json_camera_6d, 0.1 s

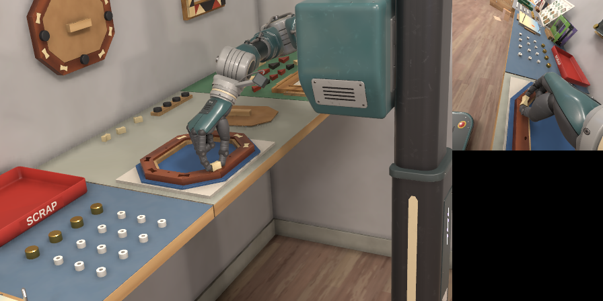R -25 26 1362, 13 96 27, -78 26 -57, 12, tips 15 29 125, 15 65 126, 7 45 63, -10 43 55, -22 41 51. Base. Camera 577, -9 -92 -38
{"arm": {"position": [-0.025, 0.026, 1.362], "rotation": [0.615, 0.133, -0.777, -0.777, 0.264, -0.571], "gripper": 0.012, "thumb": [0.015, 0.029, 0.125], "index": [0.015, 0.065, 0.126], "middle": [0.007, 0.045, 0.063], "ring": [-0.010, 0.043, 0.055], "little": [-0.022, 0.041, 0.051]}, "base": [0.000, 0.000, 0.000]}

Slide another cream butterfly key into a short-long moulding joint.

{"arm": {"position": [-0.025, 0.026, 1.362], "rotation": [0.616, 0.132, -0.777, -0.777, 0.264, -0.571], "gripper": 0.014, "thumb": [0.015, 0.027, 0.124], "index": [0.015, 0.067, 0.125], "middle": [0.007, 0.045, 0.063], "ring": [-0.010, 0.043, 0.055], "little": [-0.021, 0.041, 0.051]}, "base": [0.000, 0.000, 0.000]}
